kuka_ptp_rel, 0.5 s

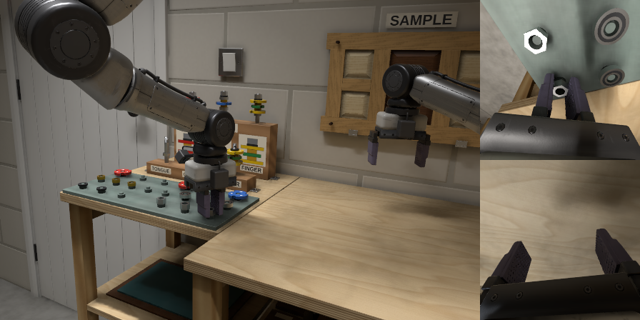R joints -13 8 -32 122 0 -106 32, 250 -99 129, 0 0 -100, 0 -100 0, 94. L joints -34 42 -24 116 18 -67 75, 136 305 30, 0 0 -100, 60 -80 0, 20. Torso joints 775. Base. Camera -631 189 325, 97 7 -24, 8 -100 3

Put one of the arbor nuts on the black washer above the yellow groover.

L: PTP_REL {A1 -1.48, A2 -0.70, A3 2.59, A4 2.41, A5 0.31, A6 -2.18, A7 3.84}
L: GRIP(10.4)
